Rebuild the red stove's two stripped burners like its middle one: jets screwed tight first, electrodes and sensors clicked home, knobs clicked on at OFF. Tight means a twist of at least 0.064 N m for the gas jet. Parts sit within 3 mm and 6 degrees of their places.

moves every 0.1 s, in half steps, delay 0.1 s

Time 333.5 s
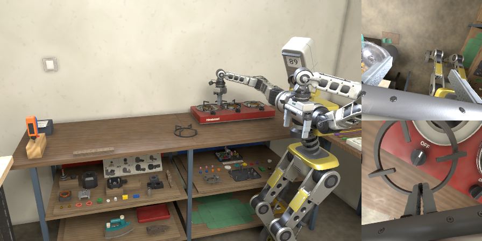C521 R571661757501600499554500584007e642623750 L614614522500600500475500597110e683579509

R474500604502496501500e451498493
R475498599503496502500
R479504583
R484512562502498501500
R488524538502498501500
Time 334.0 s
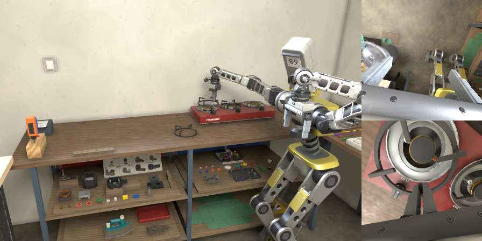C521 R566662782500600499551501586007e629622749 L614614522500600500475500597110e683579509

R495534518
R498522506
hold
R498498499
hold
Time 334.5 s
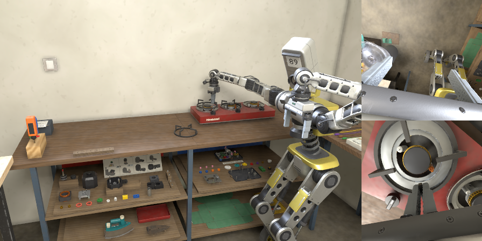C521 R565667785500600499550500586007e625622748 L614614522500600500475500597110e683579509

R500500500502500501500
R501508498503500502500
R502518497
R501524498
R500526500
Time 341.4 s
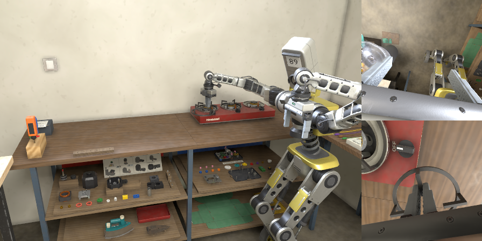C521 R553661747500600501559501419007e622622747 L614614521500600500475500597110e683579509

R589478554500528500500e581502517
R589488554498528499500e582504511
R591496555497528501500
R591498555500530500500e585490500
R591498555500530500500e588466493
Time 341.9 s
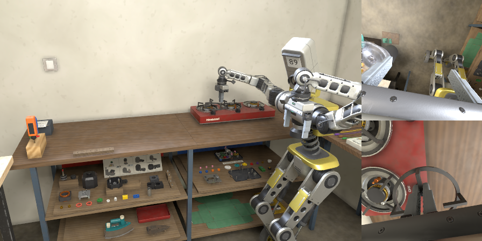C521 R578658762500600500535500407007e644622750 L614614522500600500475500597110e683579509

R591498555500530500500e581454488
R591496555502528501500e573468485
R591496555501528503500
R592498556499528502500
R591498555500530500500
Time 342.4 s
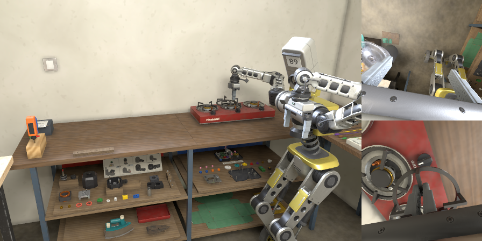C521 R603658777500600500508500400007e666614747 L614614522500600500475500597110e683579509

R592498554501530498500e546504483
R592498554502528501500
R592498554502528501500
R592498554500530500500
R592496554500530500500
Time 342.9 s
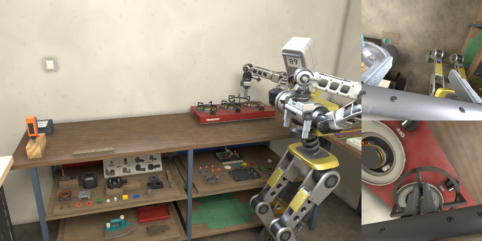C521 R628658792501600501481501402007e678614742 L614614522500600500475500597110e683579509

R592498554500528500500e517504490
R592498554502528501500
R588502551502528501500
R575514542501524498500
R556530531501518498500
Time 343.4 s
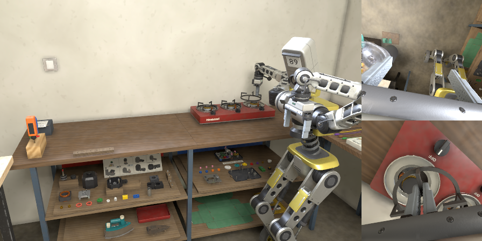C521 R653658806500600500455500411007e682614740 L614614522500600500475500597110e683579509

R531540519502510501500
R512540508
R502522501
R498506499
hold
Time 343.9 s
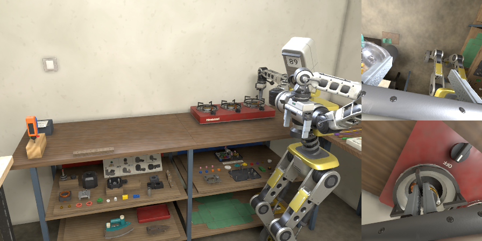C521 R659667810501600500450501414007e681617741 L614614522500600500475500597110e683579509

hold
R499506502
R498518503
R499526502
R500526500
R500514500
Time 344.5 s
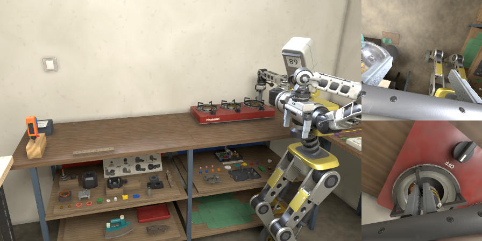C521 R659671810501600500450501414007e681619741 L614614522500600500475500597110e683579509

hold
hold
R500502500500500500513
hold
hold
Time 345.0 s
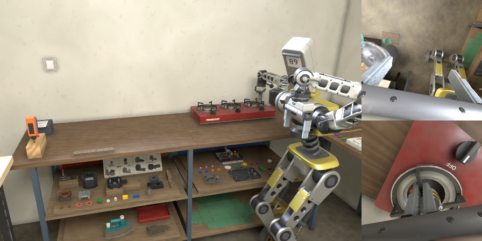C521 R659673810501600500450501414011e681620741 L614614521500600500475500597110e683579509

hold
R500496500
R499478494
R498462492
R500470493e503468495
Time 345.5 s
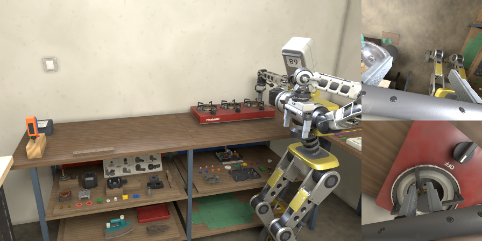C521 R659670809501600500450501414020e682619741 L614614522500600500475500597110e683579509

Re497456498
Re489446498
Re482442497
Re477446499
Re472448498
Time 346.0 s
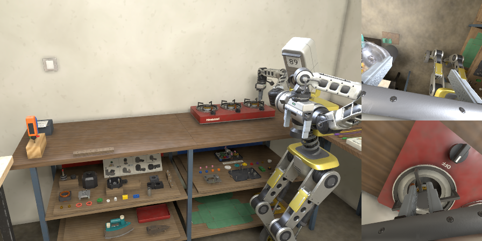C521 R659668809501600500450501414020e680607740 L614615521500600500475500597110e683579509

Re468454500
Re464456499
Re460462502
Re457466502
Re454472503
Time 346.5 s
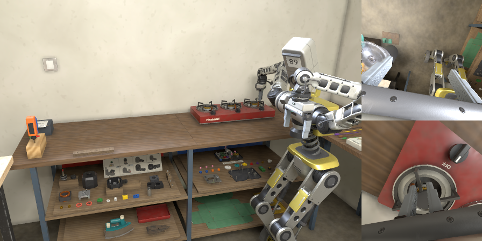C521 R659668809501600500450501414020e671595740 L614614521500600500475500597110e683579509

Re453476504
Re452480503
Re451486505
Re451492505
Re451496505
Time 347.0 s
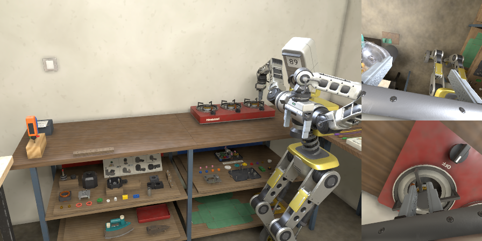C521 R659668809501600500450501414020e658588740 L614615521500600500475500597110e683579509

Re449500506
Re449504506
Re449510506
Re448516508
R498500499499500502540e452520506
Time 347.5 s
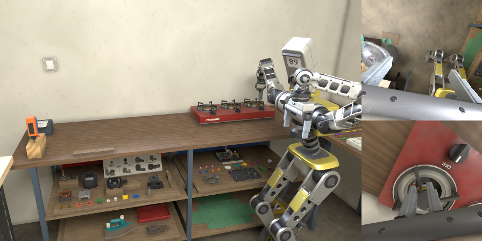C521 R659668809501600500450501414020e644589742 L614615521500600500475500597110e683579509

R499488484499500502540e460496494
R496472461500500500540
R494464435502500501540
R490470413500500500536e467428443
R488476404e463434438
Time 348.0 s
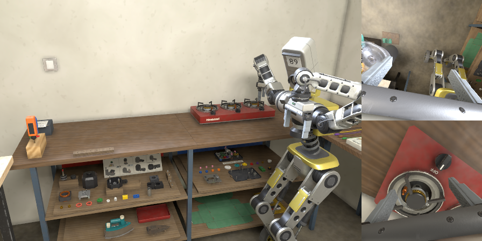C521 R658662798500600501450501414110e634583737 L614615521500600500475500597110e683579509

R488478404e469440435
R490478408499500502500e467450438
R493480412e454468444
R492484427e451484454
R494488445e458494469
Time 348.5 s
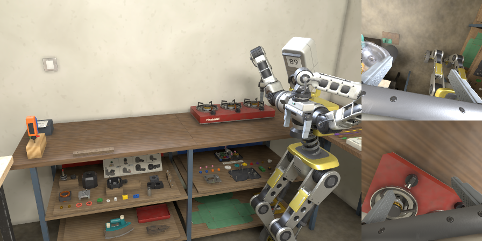C521 R655656773500600501450501414110e623568720 L614614521500600500475500597110e683579509

R497492469e473500483
R499496487
hold
hold
hold
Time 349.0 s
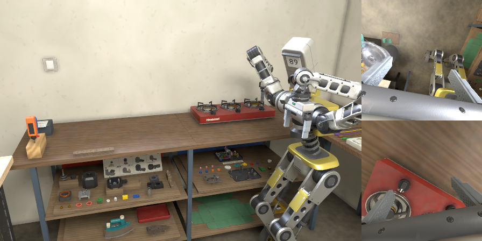C521 R655655768500600500450500414110e617567715 L614614521500600500475500597110e683579509

hold
hold
hold
hold
hold
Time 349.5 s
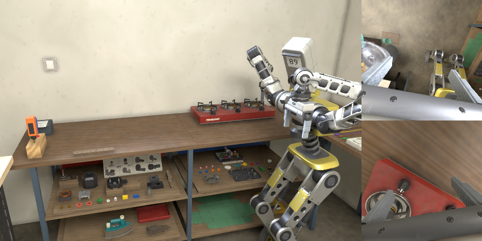C521 R655655768500600500450500414110e617567716 L614614521500600500475500597110e683579509

done
